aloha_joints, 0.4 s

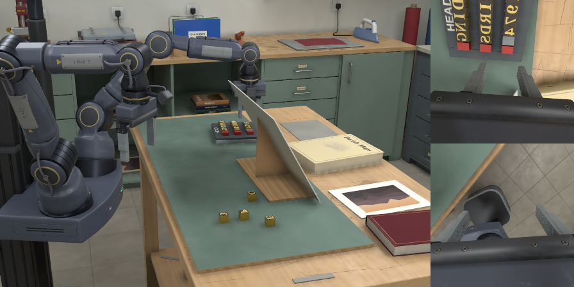R joints 1 -5 -4 90 -20 93 14, 341 -350 1093, -1 0 -100, -35 -94 0, 110. L joints -3 41 -11 53 -14 85 97, 595 308 978, 1 2 -100, 98 19 1, 50. Torso joints 434. Base. Camera 636 -1588 1587, -8 93 -36, 100 9 0
[-0.046, 0.716, -0.188, 0.918, -0.242, 1.477, 1.688, 0.46, 0.022, -0.088, -0.064, 1.575, -0.352, 1.624, 0.247, 1.00, 0.434, 0.000, 0.000, 0.000]

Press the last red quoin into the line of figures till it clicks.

[-0.161, 0.658, -0.187, 0.809, -0.240, 1.681, 1.752, 0.73, 0.022, -0.087, -0.064, 1.574, -0.352, 1.624, 0.247, 1.00, 0.434, 0.000, 0.000, 0.000]
